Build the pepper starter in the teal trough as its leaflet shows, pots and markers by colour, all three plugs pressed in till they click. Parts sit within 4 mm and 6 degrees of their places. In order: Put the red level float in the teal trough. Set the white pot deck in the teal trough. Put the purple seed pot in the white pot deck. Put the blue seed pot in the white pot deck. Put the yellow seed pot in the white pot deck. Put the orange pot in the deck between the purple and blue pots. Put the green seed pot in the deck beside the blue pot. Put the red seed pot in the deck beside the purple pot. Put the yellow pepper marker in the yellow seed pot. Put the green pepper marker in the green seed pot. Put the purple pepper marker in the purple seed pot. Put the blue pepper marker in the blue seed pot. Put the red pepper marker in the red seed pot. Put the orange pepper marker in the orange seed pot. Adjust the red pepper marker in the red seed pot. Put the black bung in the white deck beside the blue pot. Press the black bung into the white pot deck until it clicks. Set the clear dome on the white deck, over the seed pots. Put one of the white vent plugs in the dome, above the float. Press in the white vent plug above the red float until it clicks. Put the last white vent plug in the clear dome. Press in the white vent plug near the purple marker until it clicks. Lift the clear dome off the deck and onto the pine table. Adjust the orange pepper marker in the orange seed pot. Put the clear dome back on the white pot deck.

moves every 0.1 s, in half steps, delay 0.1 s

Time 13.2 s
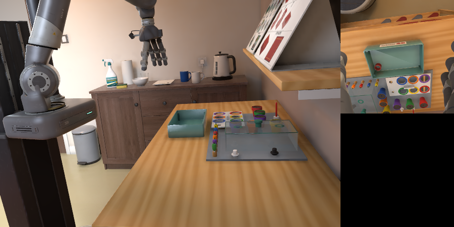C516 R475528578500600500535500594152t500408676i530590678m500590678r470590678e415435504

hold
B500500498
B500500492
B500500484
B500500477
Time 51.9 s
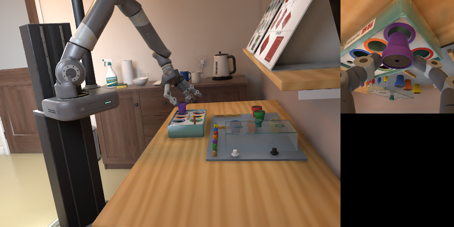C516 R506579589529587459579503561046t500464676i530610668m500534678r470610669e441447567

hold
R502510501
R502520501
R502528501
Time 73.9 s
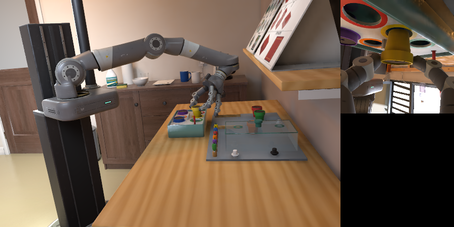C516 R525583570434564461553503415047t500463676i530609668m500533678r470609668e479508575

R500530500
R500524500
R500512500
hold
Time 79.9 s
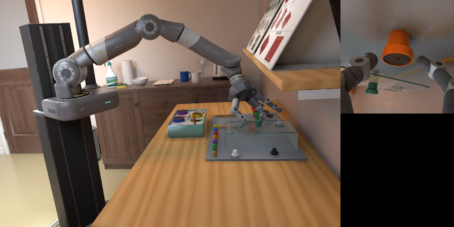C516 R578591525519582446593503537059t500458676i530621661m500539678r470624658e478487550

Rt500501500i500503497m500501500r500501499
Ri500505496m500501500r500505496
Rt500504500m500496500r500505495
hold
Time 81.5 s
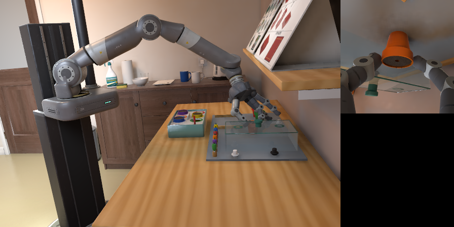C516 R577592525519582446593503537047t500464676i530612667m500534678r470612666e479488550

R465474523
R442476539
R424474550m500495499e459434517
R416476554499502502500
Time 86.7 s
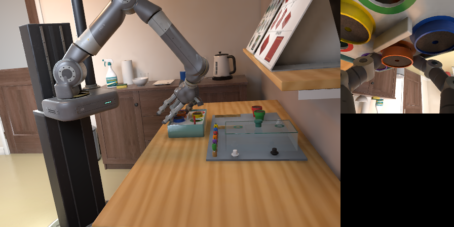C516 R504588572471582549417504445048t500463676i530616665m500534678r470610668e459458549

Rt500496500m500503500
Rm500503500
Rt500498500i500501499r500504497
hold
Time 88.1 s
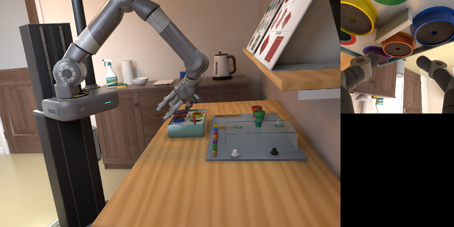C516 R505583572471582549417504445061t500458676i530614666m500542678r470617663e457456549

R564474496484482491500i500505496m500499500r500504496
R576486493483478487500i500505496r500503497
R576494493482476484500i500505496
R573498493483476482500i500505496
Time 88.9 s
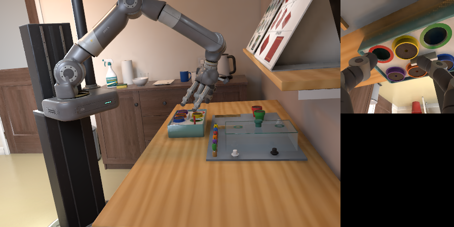C516 R535577568480596518442503419062t500456676i530620661m500542678r470624657e463464559

R558498494487474477500
R556498495488474476500
R558500494488476476500i500503497
R556500493489476474500i500503497
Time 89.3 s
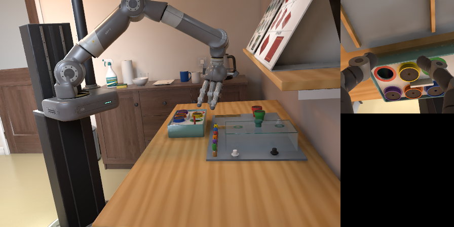C516 R547577567492599507457503410062t500456676i530619662m500542678r470624657e463465561

R556498493492474474500i500503497
R556498493494474475500i500507494
R559500492494476475500
R560500493495476474500i500508493
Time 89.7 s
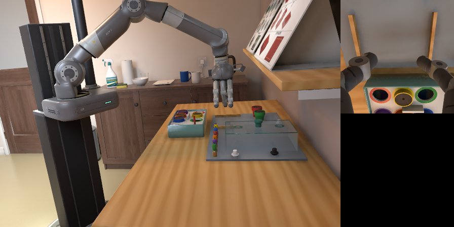C516 R560577565509600501476503403062t500456676i530618663m500542678r470624657e464467562

R560498491496476472500i500503497
R563500487499474472500
R567502488501474473500
R571506489502476474500
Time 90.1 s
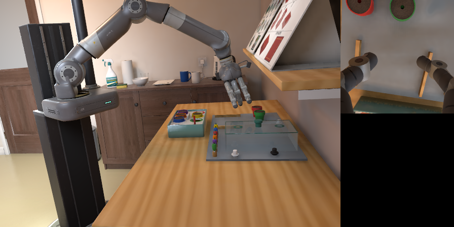C516 R576577563530595502499503400062t500456676i530624657m500542678r470624657e467469557

R571512489502476474500
R568522487504478475500
R559532489505482481500
R536534492504490488500
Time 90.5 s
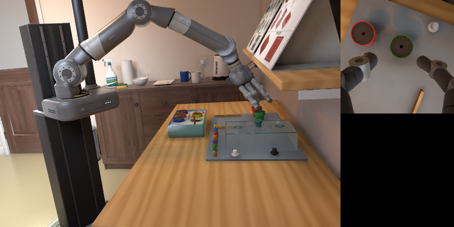C516 R590579561544589509515503401062t500456676i530625657m500542678r470624657e471474551

R515528497
R503514500
R500506500
hold
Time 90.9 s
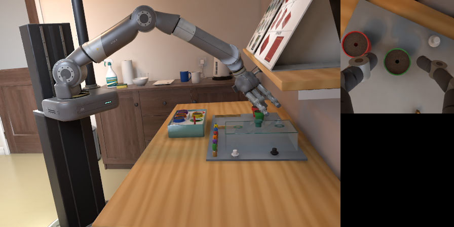C516 R596585561548587513520503402062t500456676i530625657m500542678r470624657e475480547

hold
R498506499
R498514499
R497520500
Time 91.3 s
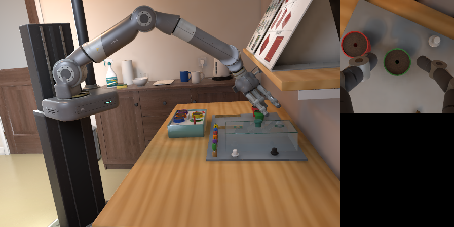C516 R596586561548587513520503402062t500456676i530625657m500542678r470624657e475480547

R497524500t500501500
R498522499t500504499i500497502m500495499r500498502
R500518500t500502500i500500501m500498500r500501500
R500508500t500503500i500499501m500496500r500499501
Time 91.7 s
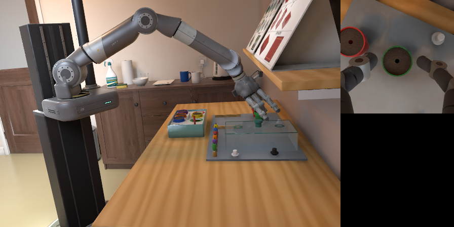C516 R595591560548587513520503402060t500457676i530624657m500541678r470624657e476482546

Rt500500501i500502499m500500501r500501499
hold
Rt500504500m500496500
Rt500506500m500495500
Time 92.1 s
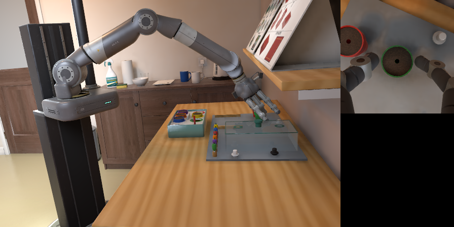C516 R595592560548587513520503402057t500459676i530625657m500539678r470624657e476483546

Rm500494500
Rt500506500m500495500
Rt500503499i500499501m500495499r500498502
Rt500503499i500496504m500495499r500494505
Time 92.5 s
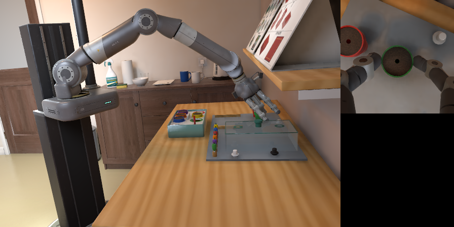C516 R595592560548587513520503402048t500464676i530625657m500535679r470625657e476482546

Rt500504499i500494505m500493498r500493506
Ri500493506r500492506
Ri500494505r500492506
Ri500495504r500492506
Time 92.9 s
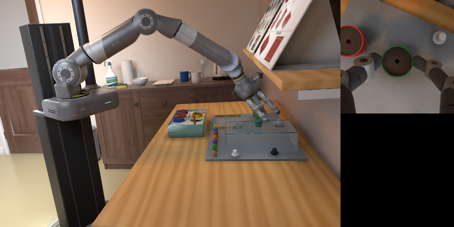C516 R595592560548587513520503402047t500464676i530619662m500534678r470618662e476483546

Ri500498502r500493505
R500498500
R497486500
R493470500498496499500
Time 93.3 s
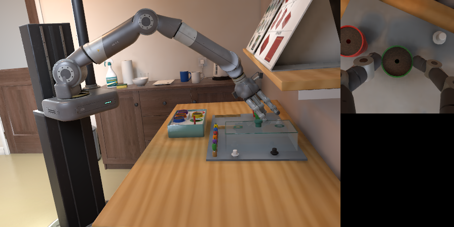C516 R595592560548587513520503402047t500464676i530615665m500534678r470610668e476483546

R474458495500482500500
R452458491502466501500
R437464487500454500500i500502498m500495499r500501499
R429472491500446500500
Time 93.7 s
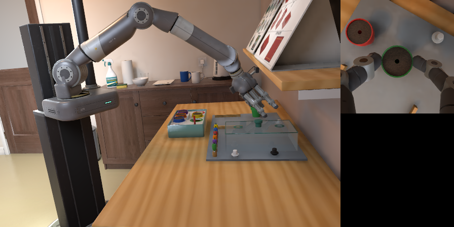C516 R590584560546587519533503406047t500464676i530614666m500534678r470609669e472475539

R430480492502442501500
R433488492503442502500
R437492490502442501500
R439494491502442501500
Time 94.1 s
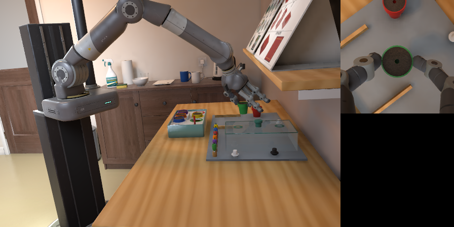C516 R574579558535586536569502427047t500464676i530611668m500534678r470610668e466469521

R440494492500442503500
R442496491500442503500
R443494492502442504500
R443494492502442504500
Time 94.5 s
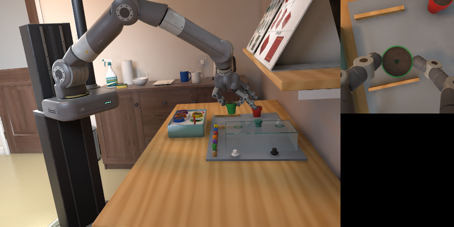C516 R561578557517587547593502463047t500464676i530611668m500534678r470610668e463471511

R442494493502442501500
R441494495502442501500
R438494493500442503500
R436494494500442503500
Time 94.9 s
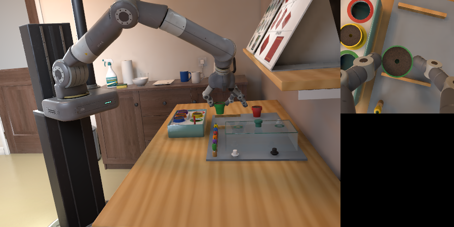C516 R546576555492587550599502512047t500464676i530611668m500534678r470610668e463474506

R431494495499442502500
R428494495499444502500
R428500495500448503500
R434508495500456503500
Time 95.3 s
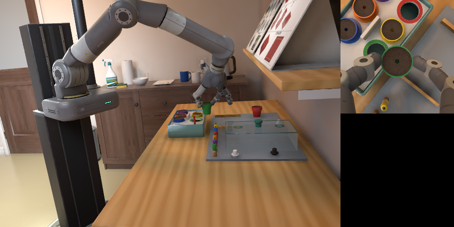C516 R533575554475587543588502548047t500464676i530611668m500534678r470610668e462473506

R454516495500472503500
R477522497499486502500
R491518498
hold
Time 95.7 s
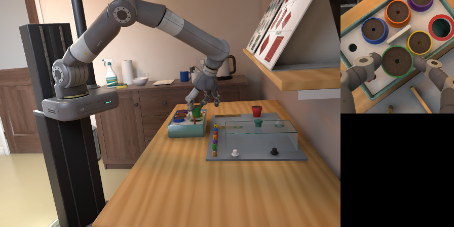C516 R522579553465587536574503567047t500464676i530611668m500534678r470610668e462472506

hold
R500498500
R500500500
R499510502
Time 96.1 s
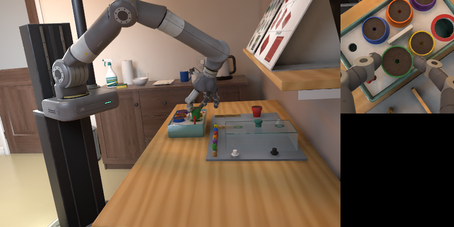C516 R522579553465587535574503567047t500464676i530611668m500534678r470610668e462472506

R499520502
R499530502
R500536500
R498532499
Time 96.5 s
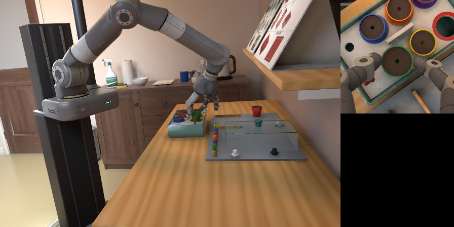C516 R522583553465587535575503567047t500464676i530611668m500534678r470610668e463474506

R500524500
R499512502
R500504500
hold
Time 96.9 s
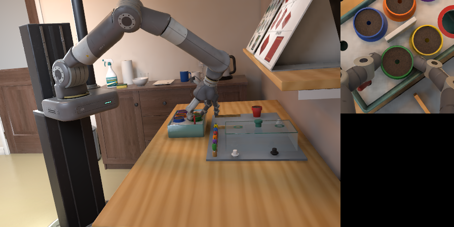C516 R522589553465587535575503567047t500464676i530611668m500534678r470610668e465477506

hold
Rt500503499i500505497m500496499
Rt500501500i500502499m500499500
Rt500499500i500499500m500501500
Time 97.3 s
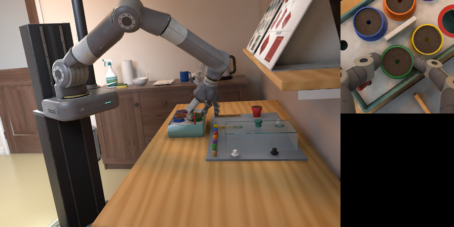C516 R522589553465587535575503567047t500464676i530611668m500534678r470610668e465477506

Rt500497500m500502500
Rt500496500i500497502m500503500
Ri500501500
Ri500505497r500505497
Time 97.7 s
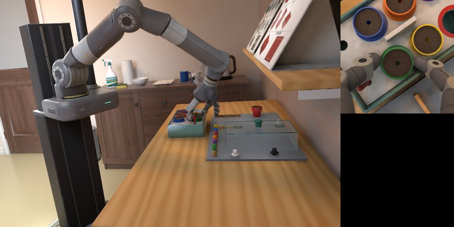C516 R522589553465587535575503567051t500462676i530610668m500536678r470610668e465477506

Ri500509493r500510493
Ri500509493r500511492
Ri500506495r500509493
Ri500508493r500506495
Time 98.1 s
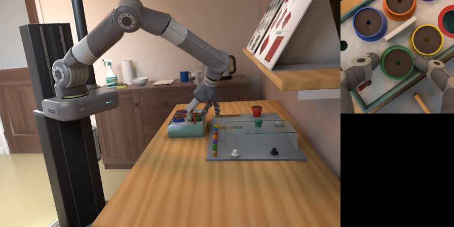C516 R522589553465587535575503567054t500460676i530616664m500537678r470618662e465477506

hold
Rr500502498
R500498500
R500488500i500501499
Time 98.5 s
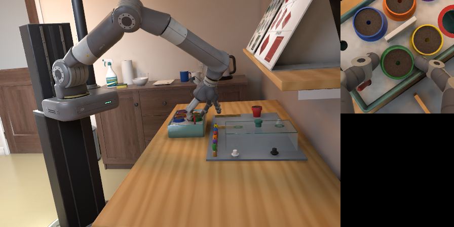C516 R522589553465587535575503567054t500460676i530624658m500537678r470624658e465477506

R502476501t500496500m500504500
R509470504498500499500
R521472509495496496500t500497500
R547482518490490490500
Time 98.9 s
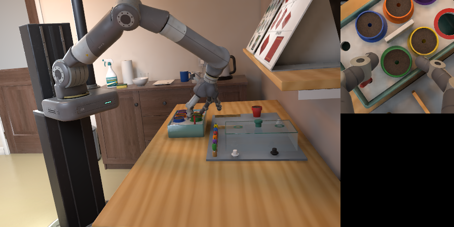C516 R523584554465587535575503567059t500458676i530625657m500540678r470624657e464475507

R569492528487486485500
R577496534482484481500
R577498534480482477500
R574498532479482474500
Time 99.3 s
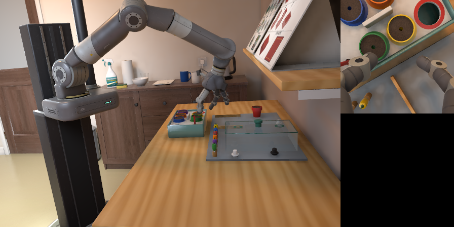C516 R536582559471593523568503573061t500457676i530625657m500541678r470624657e469477517

R571498529479480474500e515508552
R567498528481480473500
R565498527483480472500
R563500526483482472500
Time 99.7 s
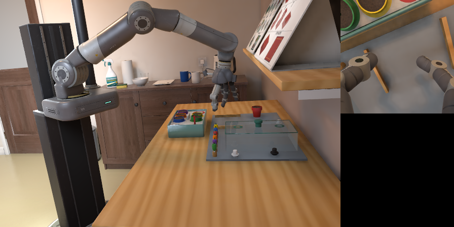C516 R552581565487599506557503582061t500457676i530625657m500541678r470624657e474479529

R563500526483482472500
R563500526485480471500
R565500527486480469500
R568500527486480469500
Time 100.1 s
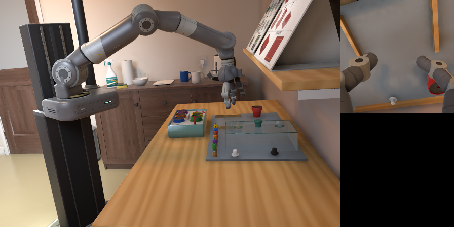C516 R567581571507600493545503589061t500457676i530625657m500541678r470624657e475481539

R569500528488480470500
R572500528489480469500
R575502527492480468500
R574506529493482472500
